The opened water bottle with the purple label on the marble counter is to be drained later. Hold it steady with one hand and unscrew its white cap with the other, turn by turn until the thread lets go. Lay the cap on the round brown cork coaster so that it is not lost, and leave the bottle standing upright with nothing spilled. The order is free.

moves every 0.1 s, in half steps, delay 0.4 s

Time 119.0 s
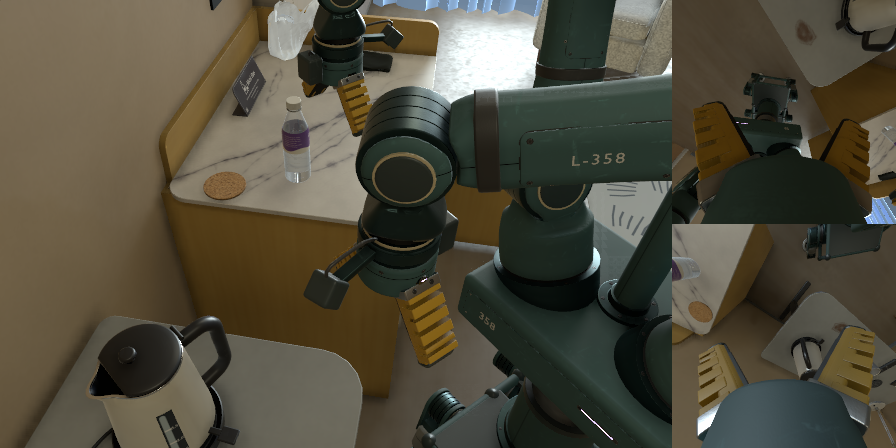C545 R503618423500600500556500417087e584550440 L516613329500600500444500583087e598554316

hold
R497504513500504500500
R492508533500512500500
R483516560500524500500
R476522585500532500500
R474528600500538500500
R473528602500538500500
R473528602500540500500
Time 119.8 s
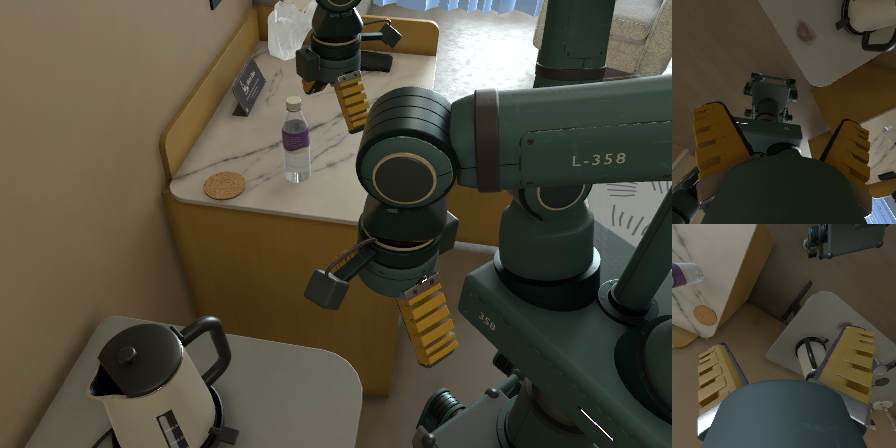C545 R501620430500600500549500413087e582550440 L516613329500600500444500583087e598554316

R473528602502540500473
R471530605502540500500
R471532603502538501500
R471532603500540502500
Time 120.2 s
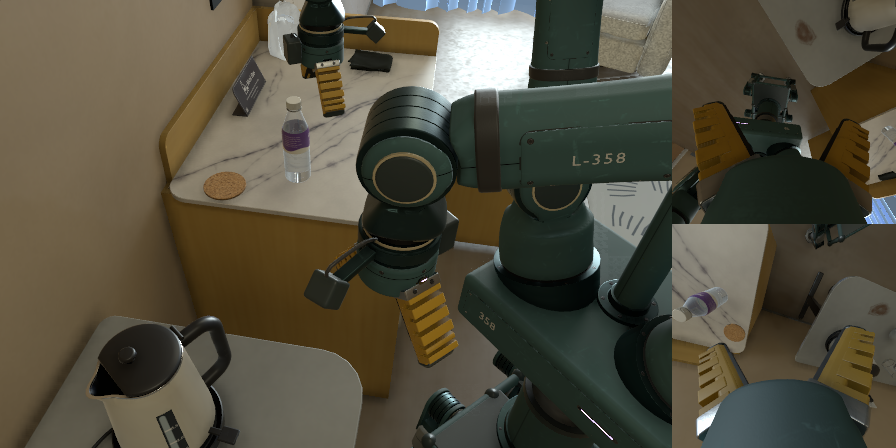C545 R495625451500600499523499403087e574550439 L516613329500600500444500583087e599554316

R473532602500540502500
R473534602500538500500
R473538602502538500500
R472540600502540500500
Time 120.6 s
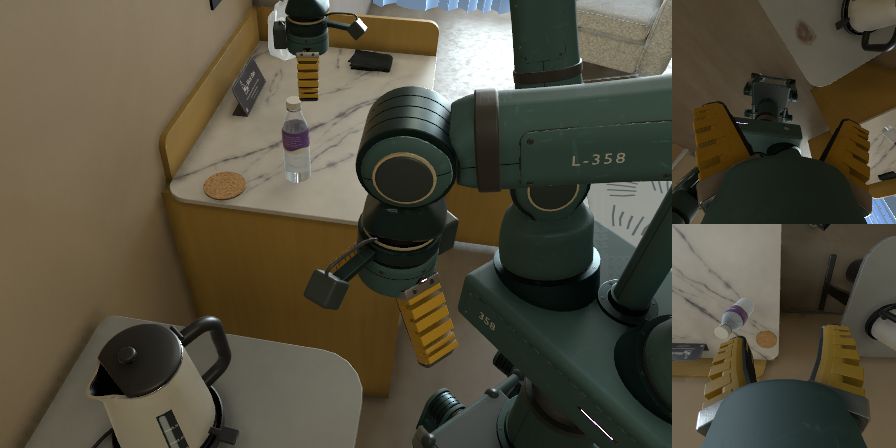C545 R489632473500600500494500400061e561553440 L516613329500600500444500583087e599554316

R474542591500538502500
R481540571500530502500
R487534545500522502500
R493522522502514500500
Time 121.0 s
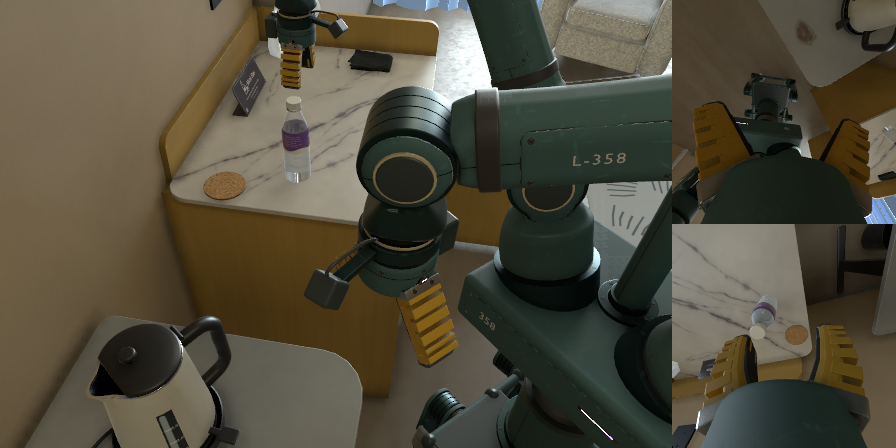C545 R483640494501600500466500406061e544560444 L516613329500600500444500583087e599554316

R498510507
hold
hold
hold
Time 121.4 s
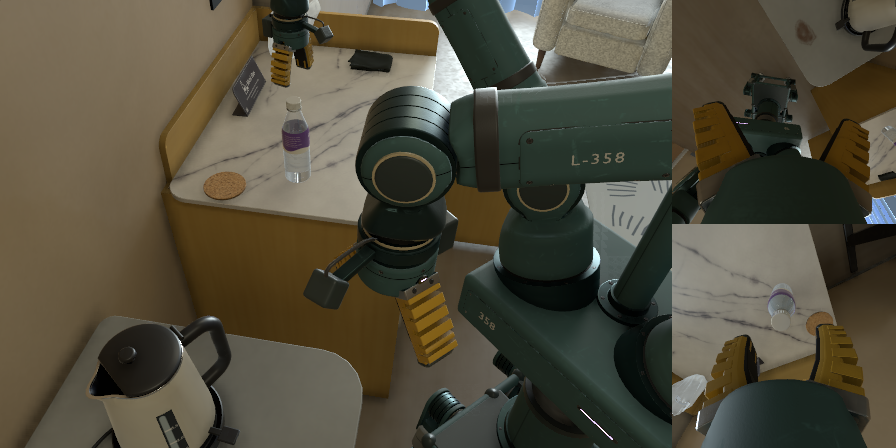C545 R480647505500600500450500413061e534567448 L516613329500600500444500583087e599554316

hold
R500504500498500500486
R499524502
R497548505500500500500
R497562505
R499562502
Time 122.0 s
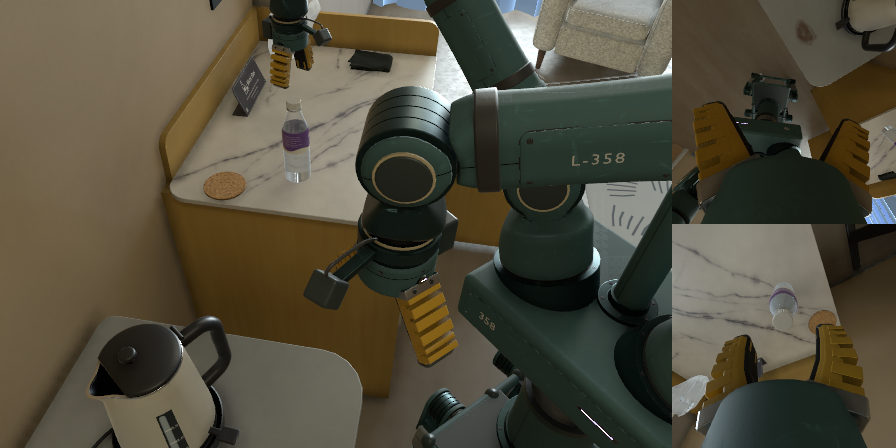C545 R480647505500600500450500413061e534568448 L516613329500600500444500583087e598554316

R500550500
R500534500
R500518500
R500508500
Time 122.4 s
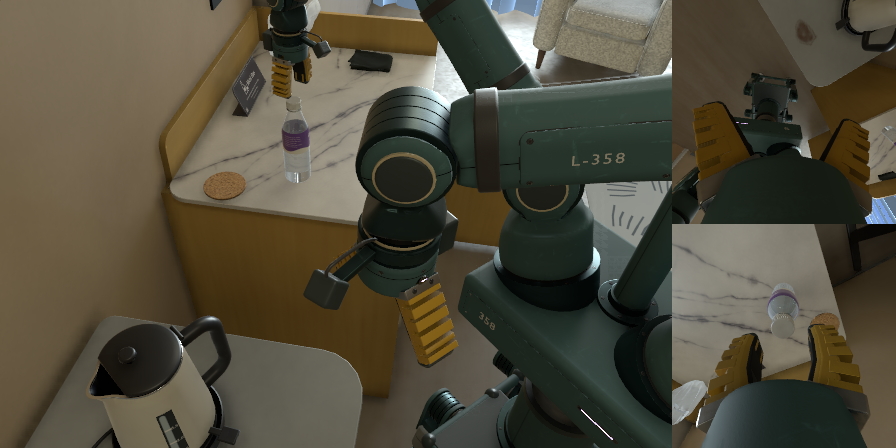C545 R480657506501600500450500414049e530572450 L515613329500600500444500583087e598554316

hold
hold
R500500500500500500460
R500500500500500500460
